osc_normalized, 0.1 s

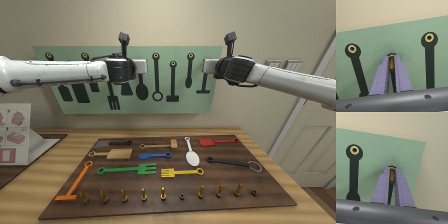R 751 -208 456, 100 -1 1, -1 -100 0, 11. L 751 137 455, 100 1 1, 1 -100 0, 11. Base. Head -1 27. Camera 161 -1 492, 89 -1 -45, -1 -100 0

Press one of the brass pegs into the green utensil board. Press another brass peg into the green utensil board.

[0.000, 0.000, 0.000, 0.000, 0.000, 0.000, 1.00, 0.000, 0.000, 0.000, 0.000, 0.000, 0.000, 1.00, 0.000, 0.000, 0.000, 0.000, 0.000]
